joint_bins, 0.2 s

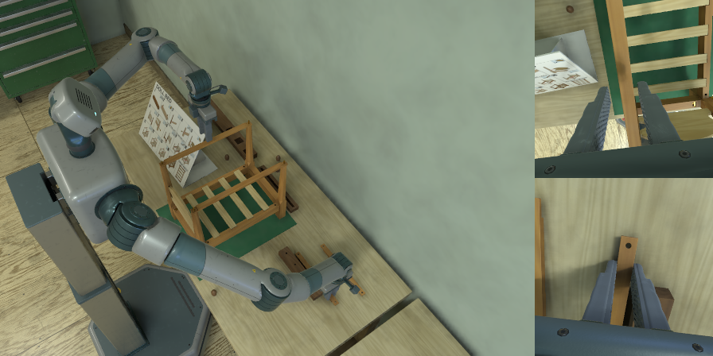R joints 53 47 -81 53 -99 60 96, 624 -534 776, 0 0 -100, -100 0 0, 19. L joints 89 35 -82 124 -86 97 -91, 484 124 1174, 0 0 -100, 1 -100 0, 36. Torso joints 876. Base. Camera 13 -954 2448, 35 49 -80, 83 -56 2

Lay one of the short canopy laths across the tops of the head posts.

134 139 126 153 124 137 136 0 127 145 128 131 128 128 123 72 130 128 128 128
